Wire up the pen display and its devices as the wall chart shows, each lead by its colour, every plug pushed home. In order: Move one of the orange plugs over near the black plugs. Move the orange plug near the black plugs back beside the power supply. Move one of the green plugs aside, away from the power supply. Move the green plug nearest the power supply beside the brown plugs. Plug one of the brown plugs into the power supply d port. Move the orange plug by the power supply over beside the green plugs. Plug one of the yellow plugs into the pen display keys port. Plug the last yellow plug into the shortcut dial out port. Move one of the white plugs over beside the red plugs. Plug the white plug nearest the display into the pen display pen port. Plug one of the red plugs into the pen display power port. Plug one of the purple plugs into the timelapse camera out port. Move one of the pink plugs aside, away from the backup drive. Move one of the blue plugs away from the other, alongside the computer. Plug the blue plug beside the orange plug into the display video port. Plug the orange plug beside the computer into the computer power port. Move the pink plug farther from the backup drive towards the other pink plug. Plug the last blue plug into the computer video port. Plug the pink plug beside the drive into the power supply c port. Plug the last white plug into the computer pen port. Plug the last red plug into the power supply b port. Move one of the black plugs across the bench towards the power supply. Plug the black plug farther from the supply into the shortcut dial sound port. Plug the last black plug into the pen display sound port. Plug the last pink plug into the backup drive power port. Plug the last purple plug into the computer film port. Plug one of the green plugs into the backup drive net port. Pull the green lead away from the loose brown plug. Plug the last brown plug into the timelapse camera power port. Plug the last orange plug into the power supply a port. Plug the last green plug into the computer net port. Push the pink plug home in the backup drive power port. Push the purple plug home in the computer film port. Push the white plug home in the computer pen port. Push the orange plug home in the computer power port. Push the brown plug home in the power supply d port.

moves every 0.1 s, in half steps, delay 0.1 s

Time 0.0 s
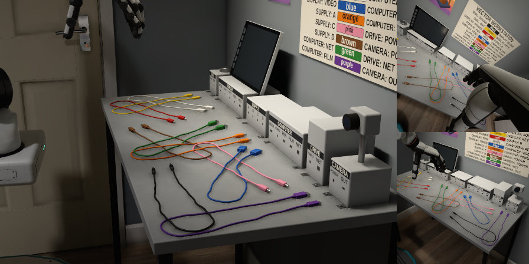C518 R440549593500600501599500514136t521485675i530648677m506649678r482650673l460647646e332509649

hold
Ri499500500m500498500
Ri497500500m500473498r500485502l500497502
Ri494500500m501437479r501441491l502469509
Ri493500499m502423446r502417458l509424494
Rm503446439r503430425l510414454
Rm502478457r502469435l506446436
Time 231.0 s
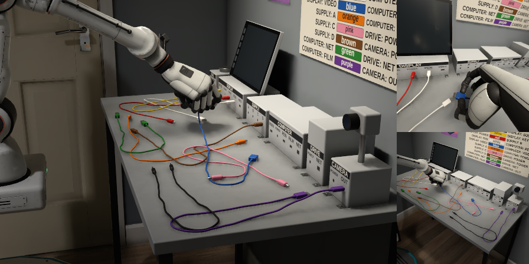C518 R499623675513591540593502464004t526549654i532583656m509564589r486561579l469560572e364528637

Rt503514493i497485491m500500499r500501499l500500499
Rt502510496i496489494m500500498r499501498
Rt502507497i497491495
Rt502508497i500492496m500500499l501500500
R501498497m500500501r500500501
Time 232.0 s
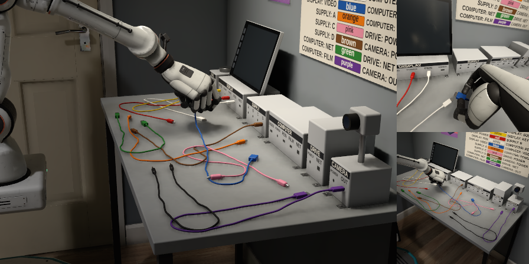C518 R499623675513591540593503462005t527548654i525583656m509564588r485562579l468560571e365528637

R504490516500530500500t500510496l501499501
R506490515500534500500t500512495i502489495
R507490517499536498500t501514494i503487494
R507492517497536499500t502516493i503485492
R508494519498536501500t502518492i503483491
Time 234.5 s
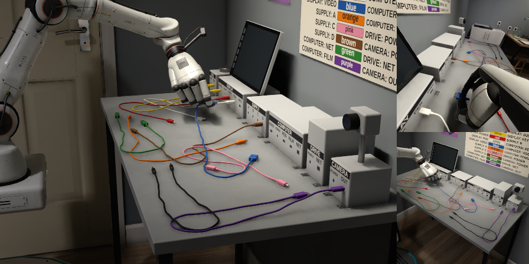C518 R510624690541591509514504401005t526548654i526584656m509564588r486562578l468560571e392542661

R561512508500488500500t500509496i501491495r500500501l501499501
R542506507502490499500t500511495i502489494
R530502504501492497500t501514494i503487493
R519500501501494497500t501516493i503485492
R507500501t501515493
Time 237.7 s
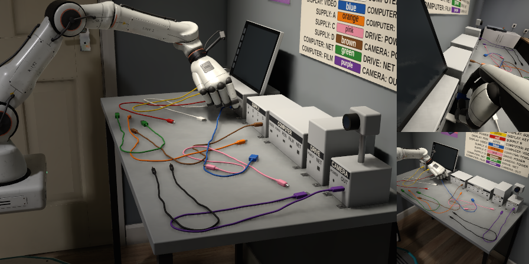C518 R527627693540591513524504403005t525548654i526584656m509564589r486561579l469559571e402549664

R503498501t503518491i503482489
R504500503t503519491i504481489
hold
hold
hold
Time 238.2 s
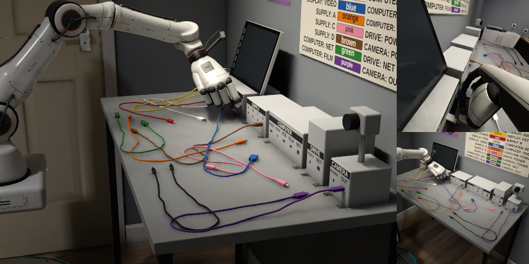C518 R527627693540591513524504403004t525549653i532584656m509564589r485561579l469559572e402549664

Ri497480488
hold
R503500505
R502502508
R502502508
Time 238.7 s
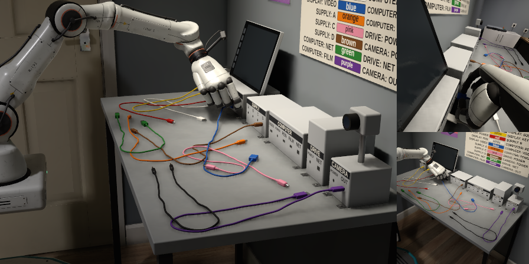C518 R527627693540590513524504403004t524549654i528584656m509564589r485561579l469559572e402549664

hold
Rt505518492
hold
hold
R507502508
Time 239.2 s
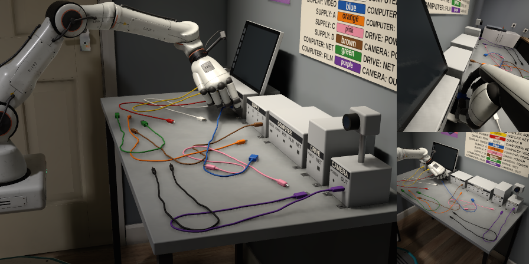C518 R527627693540590513524504403004t525549654i528584656m509564589r485561579l469559572e402549664

R510502510
hold
Rt502518491i501480489
hold
hold
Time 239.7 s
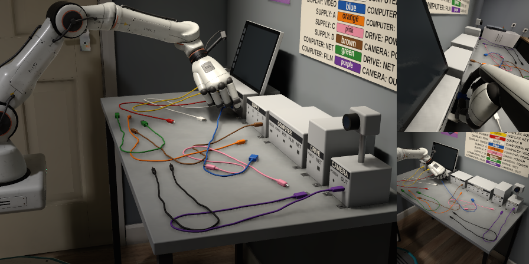C518 R528627694541590513524504403004t524549654i525585656m509564589r485561579l469559572e403550665

hold
R506502506
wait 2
R510502506
R513500507
R513500507
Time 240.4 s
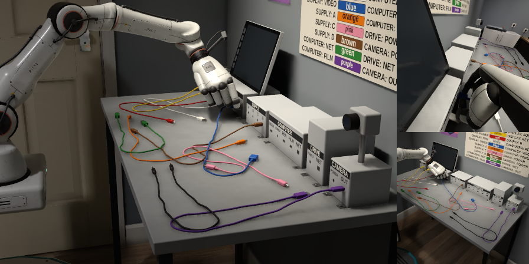C518 R528627694540590513523504403004t522550653i525585656m509564589r485561579l469559572e403551665

hold
hold
R506502506
hold
R508502507
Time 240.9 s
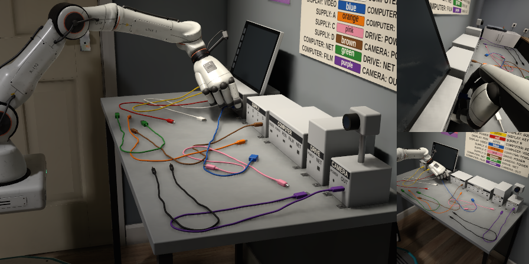C518 R529627694541590513524504403004t522550653i525585656m509564589r485561579l469559572e404551665

R511502508
R511502508
hold
hold
R511500508
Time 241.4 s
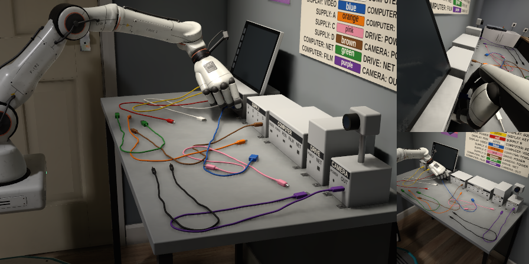C518 R529627694541590514523504403004t522550653i525585656m509564589r485561579l469559572e404552665

R514500509
hold
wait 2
R505500502t503509496i502489495
R499498498t501500500i500499500l500500501
R497498499t500499500i500501500l500500501
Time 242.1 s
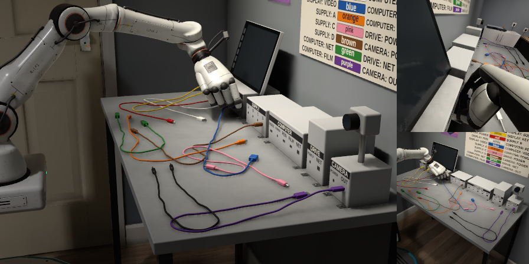C518 R529627694541590514524504403004t522550653i525585656m509564589r485561579l469559572e404551665

R500500500t500499500i500502500l501500500
Rt500498500i500502500l501500500
Rt500497500i500502500
Rt500496500i500503499
Rt500496500
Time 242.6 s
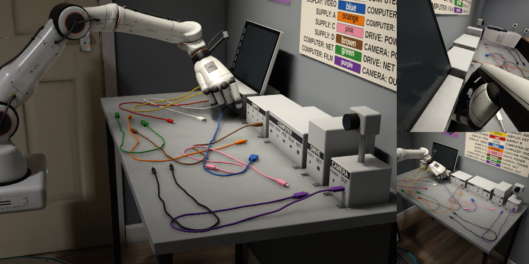C518 R530627695540591514524504403009t521547653i525589657m509564589r485561579l468559572e404551665

Rt500496500i500501500
hold
Rt499498500
Rr501500500l499500500
Rt499499501
Rt499500501
